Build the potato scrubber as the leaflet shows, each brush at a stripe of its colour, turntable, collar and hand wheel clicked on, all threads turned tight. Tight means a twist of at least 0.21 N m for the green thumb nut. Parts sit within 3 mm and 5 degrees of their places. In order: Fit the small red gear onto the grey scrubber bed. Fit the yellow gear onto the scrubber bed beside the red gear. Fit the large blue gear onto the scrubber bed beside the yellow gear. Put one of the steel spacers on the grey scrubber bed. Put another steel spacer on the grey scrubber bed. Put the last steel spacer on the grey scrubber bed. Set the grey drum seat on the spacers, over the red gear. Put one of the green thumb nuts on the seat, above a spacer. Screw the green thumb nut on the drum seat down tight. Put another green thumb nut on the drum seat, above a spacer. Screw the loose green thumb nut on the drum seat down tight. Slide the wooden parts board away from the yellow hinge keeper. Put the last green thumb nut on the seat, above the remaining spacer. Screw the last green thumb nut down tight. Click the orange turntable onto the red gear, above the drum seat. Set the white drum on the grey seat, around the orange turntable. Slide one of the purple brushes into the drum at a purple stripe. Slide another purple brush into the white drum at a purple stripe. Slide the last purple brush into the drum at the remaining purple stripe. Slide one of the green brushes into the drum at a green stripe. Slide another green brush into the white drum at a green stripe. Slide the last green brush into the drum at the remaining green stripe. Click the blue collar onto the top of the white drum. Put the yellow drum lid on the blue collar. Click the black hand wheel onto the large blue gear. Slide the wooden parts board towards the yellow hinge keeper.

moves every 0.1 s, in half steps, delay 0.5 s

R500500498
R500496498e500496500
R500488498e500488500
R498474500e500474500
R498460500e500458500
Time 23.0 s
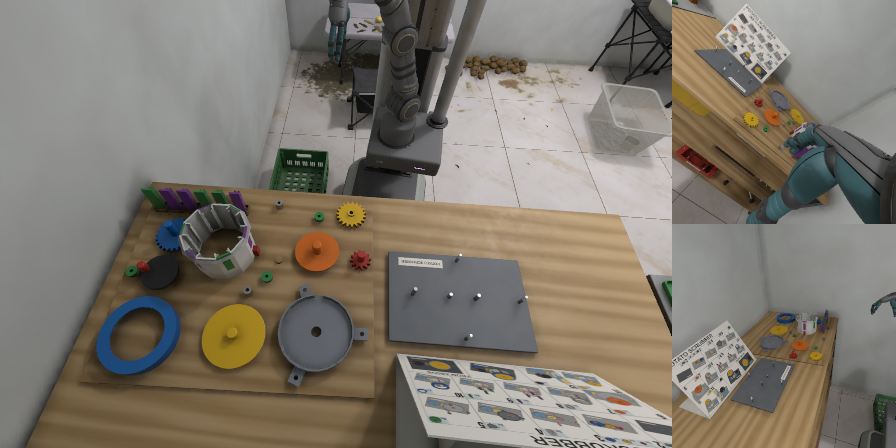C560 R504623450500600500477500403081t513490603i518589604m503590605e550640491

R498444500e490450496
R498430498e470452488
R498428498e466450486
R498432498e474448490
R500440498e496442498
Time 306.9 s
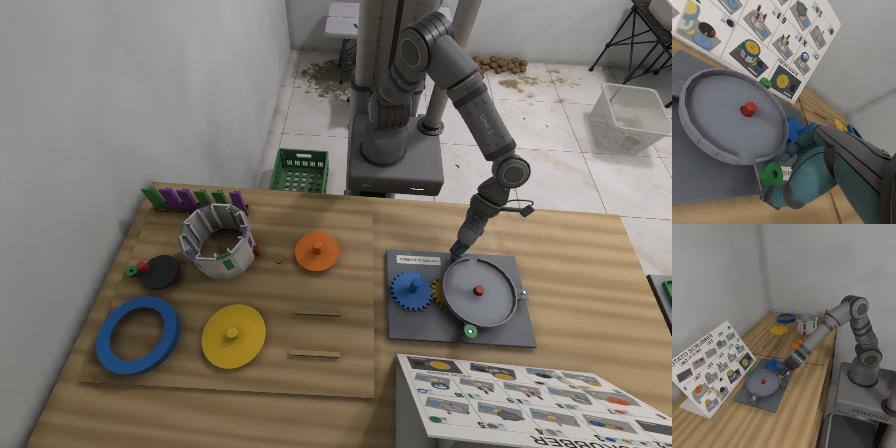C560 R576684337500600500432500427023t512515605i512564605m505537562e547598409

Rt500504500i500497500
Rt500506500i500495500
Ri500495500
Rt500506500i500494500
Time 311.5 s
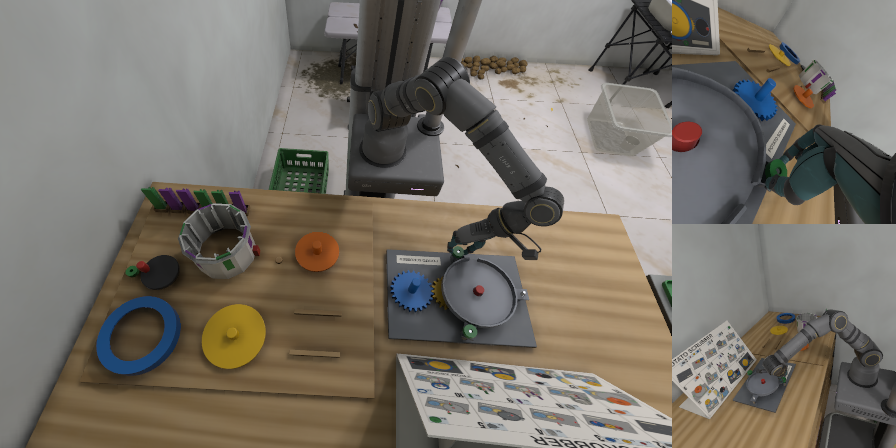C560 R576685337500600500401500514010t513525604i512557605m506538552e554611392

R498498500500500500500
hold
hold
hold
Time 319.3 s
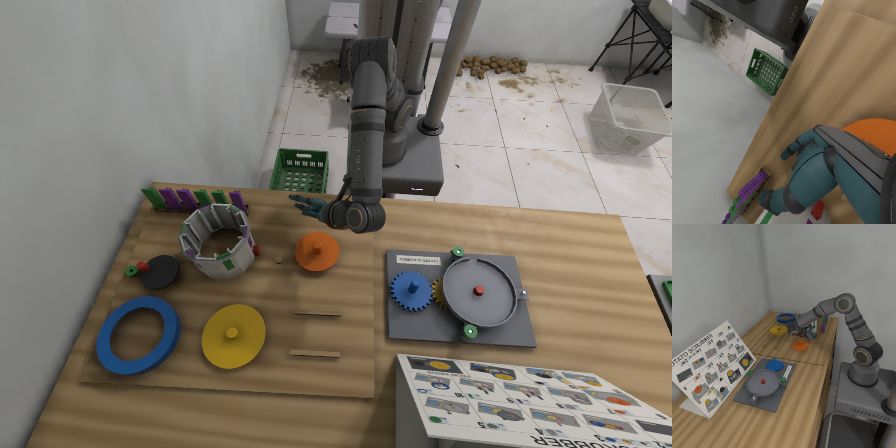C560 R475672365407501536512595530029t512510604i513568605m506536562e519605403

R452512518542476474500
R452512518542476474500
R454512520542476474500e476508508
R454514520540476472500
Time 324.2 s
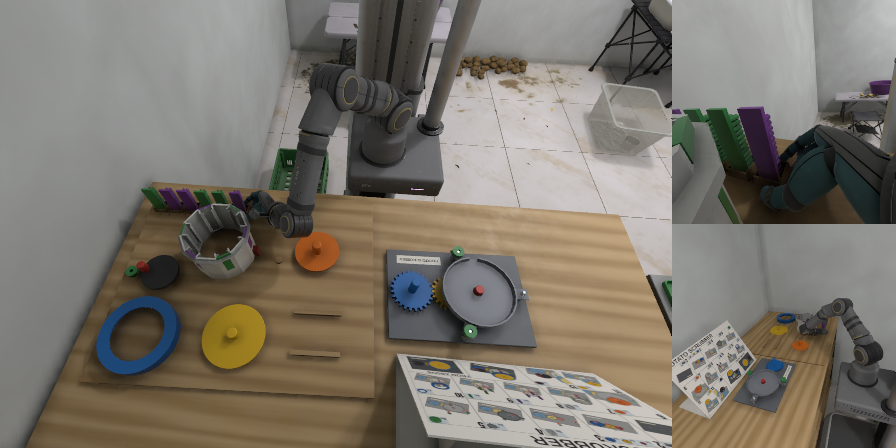C560 R439694375419559503504500600023t513515604i513564605m506536562e501617401

Rt500505500i501494499
Rt501518495i502482494m500500498
Rt503531489i505472487m500500497
Rt502526491i504476490
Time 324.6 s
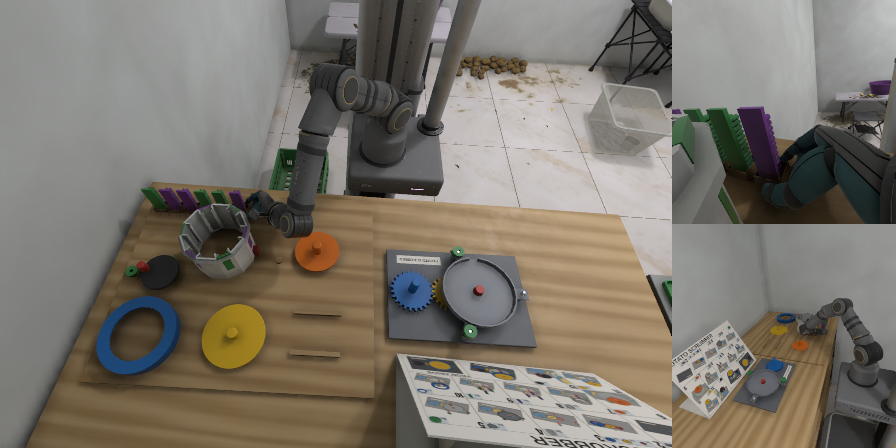C560 R439694375419559503504500600017t513518604i513558605m506536562e501617401

Rt501517495i503484494m500500497
Ri503485495m500500497
Ri503484495
Rt501516496m500500497
Rt501518495i502482494
Rt502522493i503478492m500500498
Rt502521493i503479492m500500498
Rt501516496i502484495
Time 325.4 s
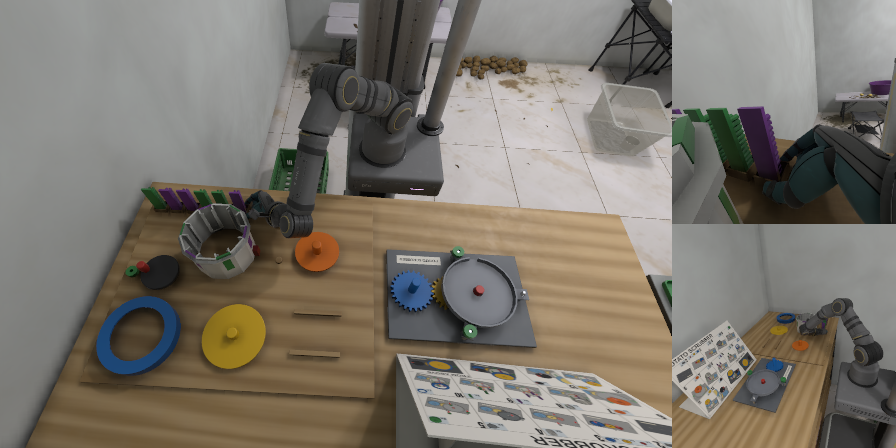C560 R439694375419559503504500600014t513520604i513556605m506537558e501617401

Ri502484495m500501498
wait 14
R502500504
R506500510e498494510
R510500520
R514498530t501520494i502483494
R518498542t501526492i503482493
R522498550t501533489i503482492
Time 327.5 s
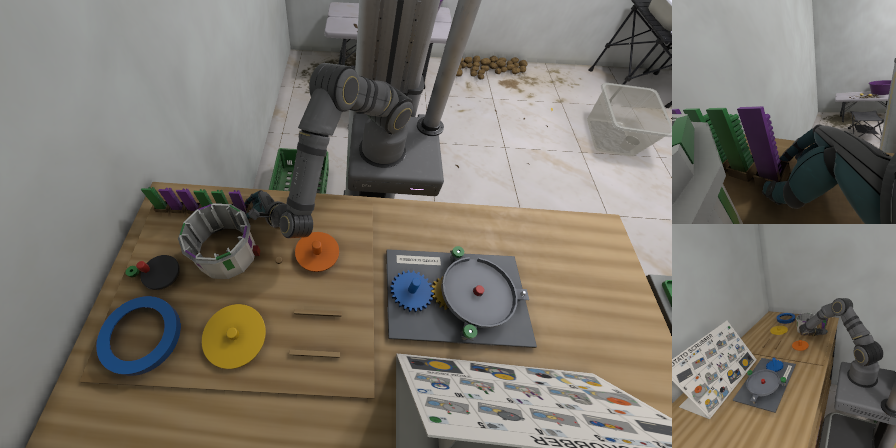C560 R439694375419559503504500600015t513519604i513556605m506538553e501617401

R526498560t502537486i504480491
R527498562t502540483i503476488
R529498566t503542480i505473485
R529498568t503542481
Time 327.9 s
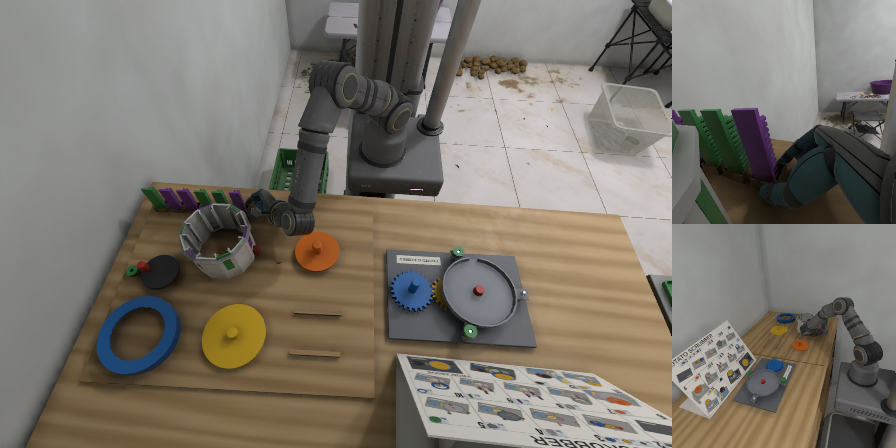C560 R440695377419559502503500600017t514515605i513551604m506538552e501616402

R529498568t503540482i505472485
R527498566
R524498560
R522498552
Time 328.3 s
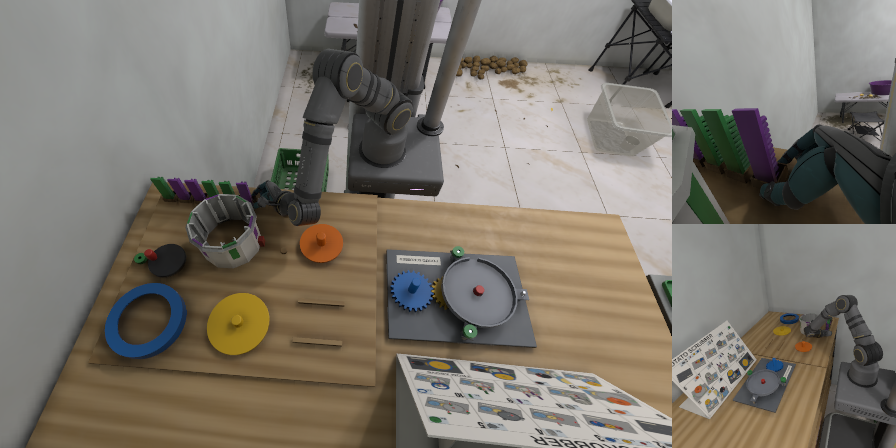C560 R444695385419559503503500600016t514516605i513552604m506538552e503612405

R516498536
hold
hold
hold
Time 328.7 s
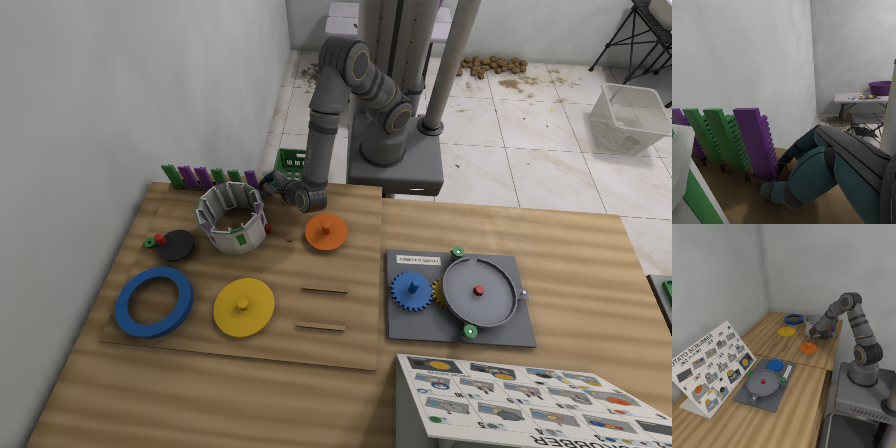C560 R448695395419559503504500600016t515517605i513552604m506538552e507607410

hold
hold
hold
R500500500t502540481
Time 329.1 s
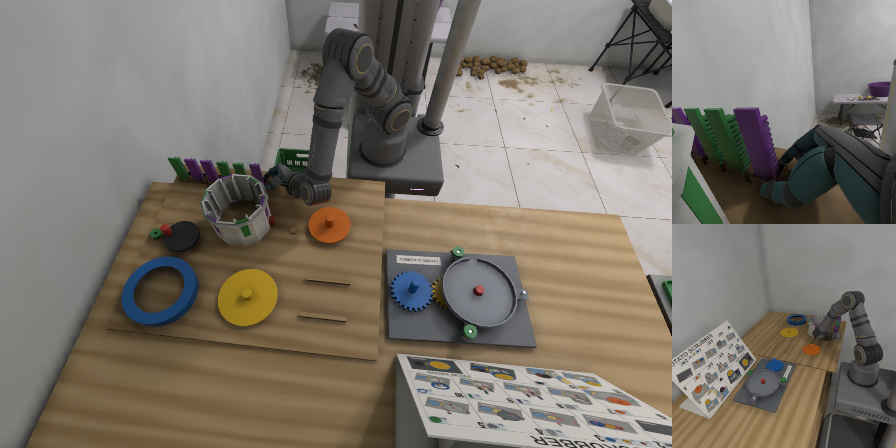C560 R450695399419559503504500600016t515517605i513552604m506538552e508605412

hold
hold
hold
R500500500500500500500
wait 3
Rt500529490i504478491
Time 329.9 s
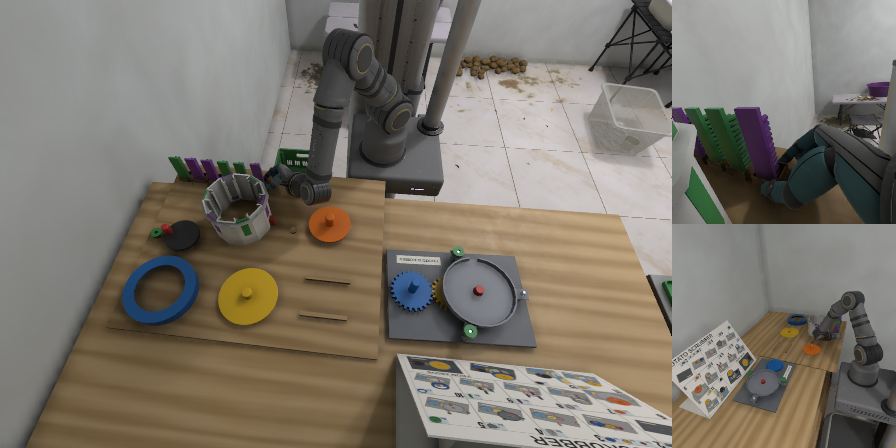C560 R450695400419559504504500600015t515518604i513553604m506538552e508606412

Rt500509498i501493498
Rt500499500i501500500
Rt500499500i500501500
Rt500499500i500502500
Rt500498500i500502500
Rt500495499i500507500m500499502
Rt499492499i500514500m500500505
Rt498495500i500516501m500500506
Rt498498500i500514500m500500505
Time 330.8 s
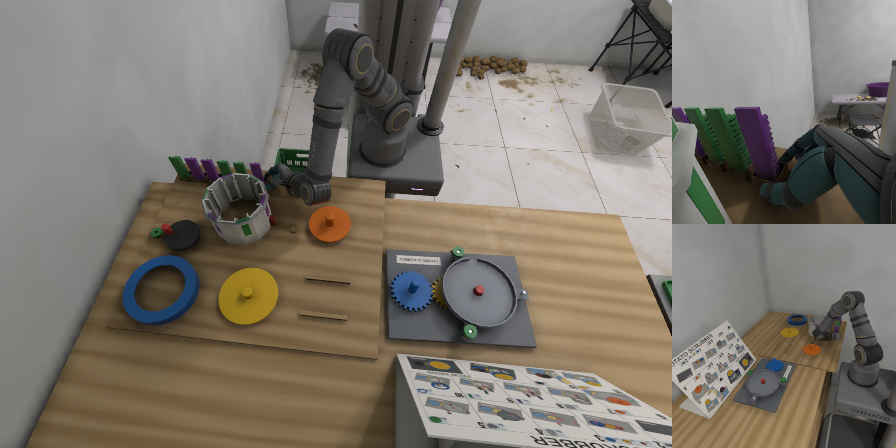C560 R450695400419559504505500600018t515516605i513555605m506538552e508606411

Ri500510500m499500505
Rt499502501i500504500
Rt499505500i500496500m500500503
Rt500516498i501482499m500499500
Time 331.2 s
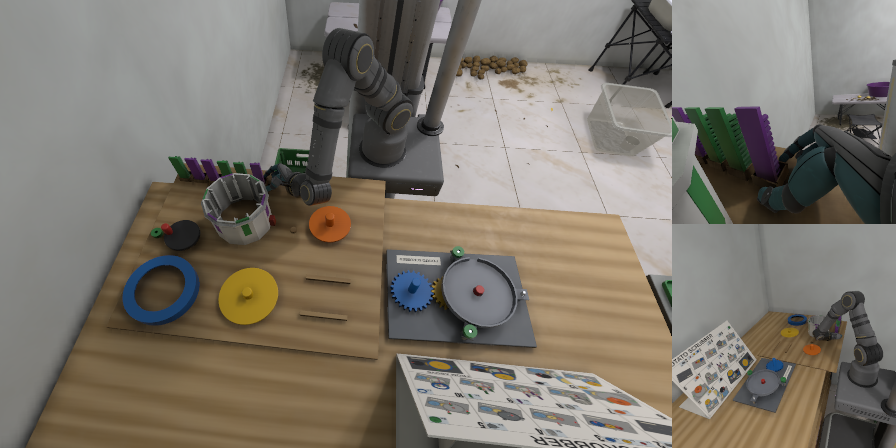C560 R450695400419559504504500600028t514510604i513564605m506537555e508606411

Rt501530493i502468495m500500497
Rt503536487i504462488m500500497
Rt499491501i499509501m500500502
Rt498487501i499514502m500499503
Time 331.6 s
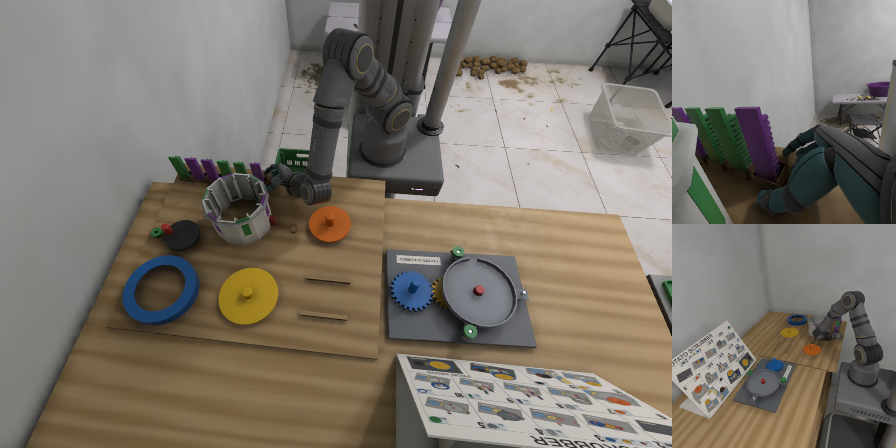C560 R450695400419559504504500600034t514509605i513576605m505537561e508606412

Rt498486501i500516502
Rt498489500i500513500m500500501
Rt499493500
Rt498495499
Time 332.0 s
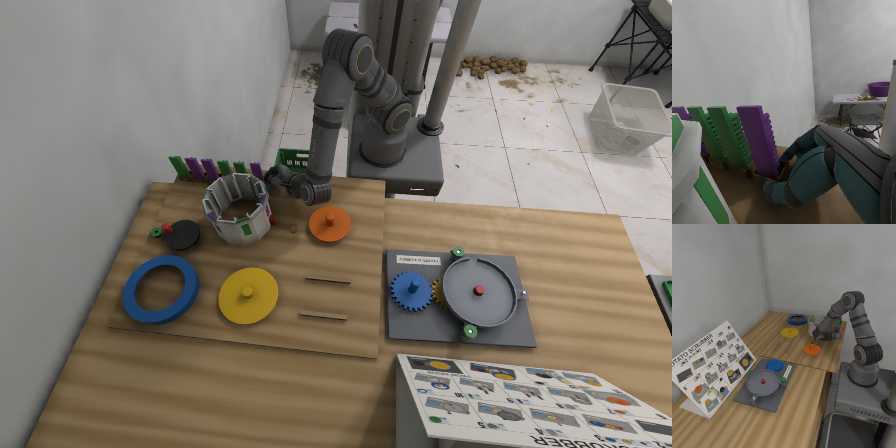C560 R450695399419559503504500600014t514520604i513556604m505537559e508606411

R500500498500498500500t498497500i500497500e482504516
Rt498499499i500494500e466510530
Rt498501500e452516542
Rt498503500i500496500e444522548
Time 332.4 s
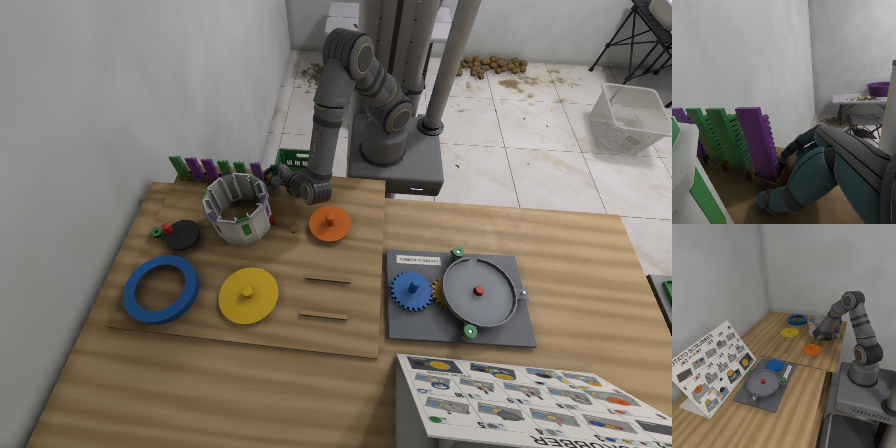C560 R450695400419559504504500600034t513508605i513572606m505536562e508605412

Rt498504500e440528552
Rt498504500e436536557
Rt498505500e434544561
R498500500t497505500e435552563
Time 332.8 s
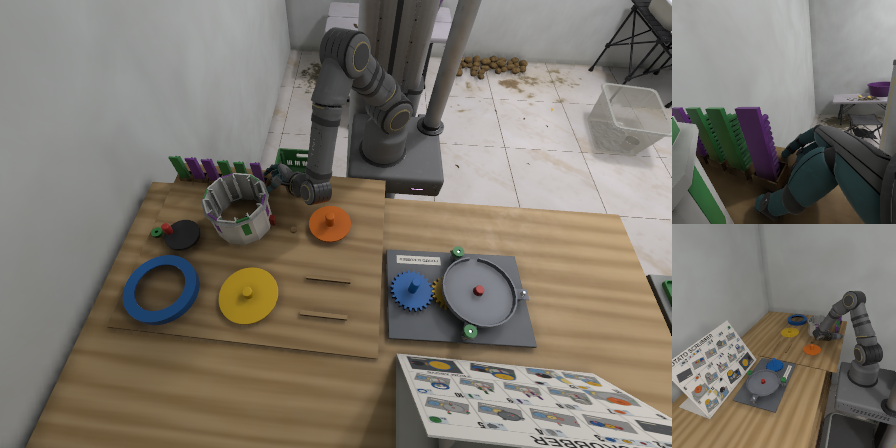C560 R450695400419559503504500600036t513505604i513570605m505536562e505606415

R498484502e458534552
R498462502t497504500e494502540
R498432502e530468532
R500408500t501500500e554446528
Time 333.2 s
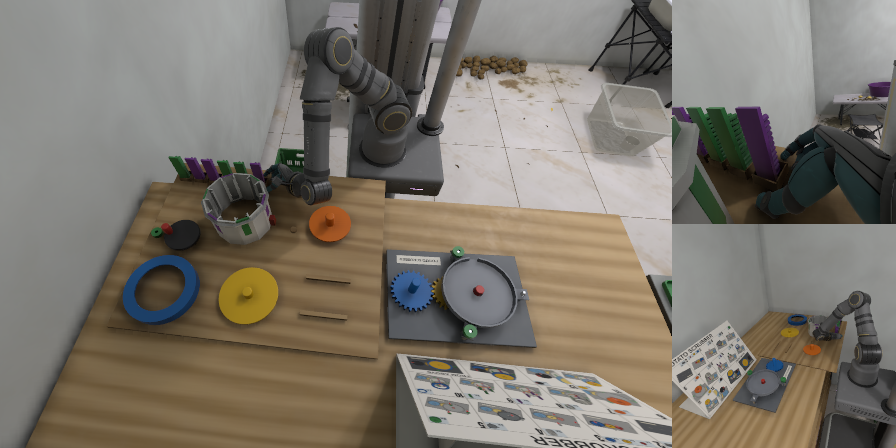C560 R450695399419559503503500600032t513508604i513568605m505536562e496611423

R500392500t502499500e568438527
R500386500e578438525
R500384500e582442523
R502384498e586448519
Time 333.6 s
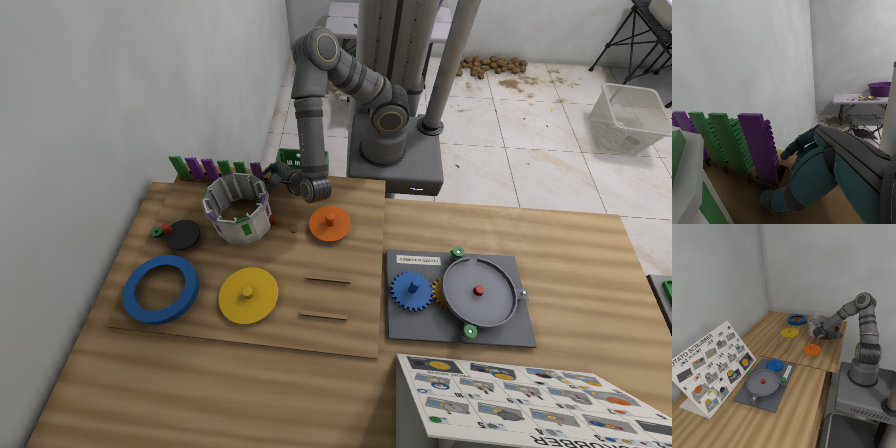C560 R450692400419559503504500600028t511511604i513568605m505536562e491615429

R502382498e588454515
R500382498e586460513
R500382498e578468513
R500384498e548484524
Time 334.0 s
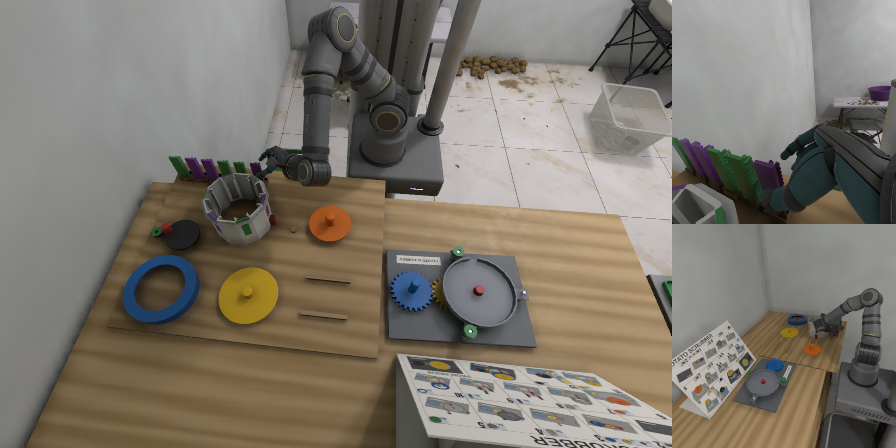C560 R450676400419559503504500600028t512511604i513568605m505536562e500606434

R500394498502500500500e478514552
R500414500e413550571
R498444502e395560563
Re420550539
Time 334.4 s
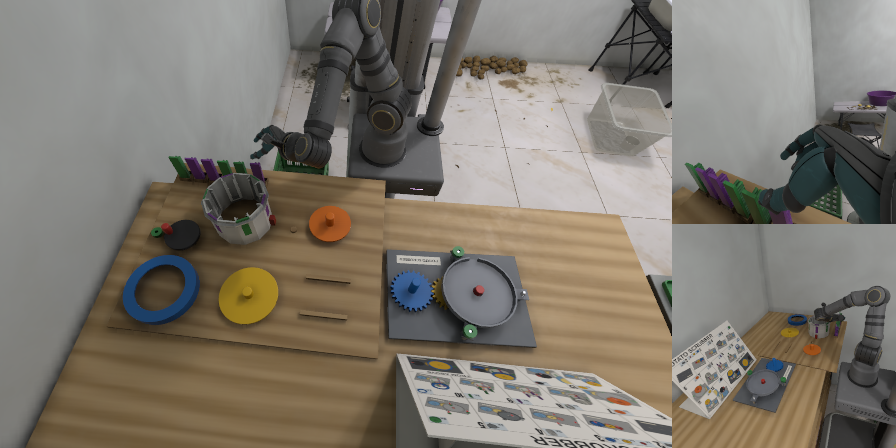C560 R450658400419559503504500600029t512511604i513568605m505536562e513598437

hold
hold
hold
hold
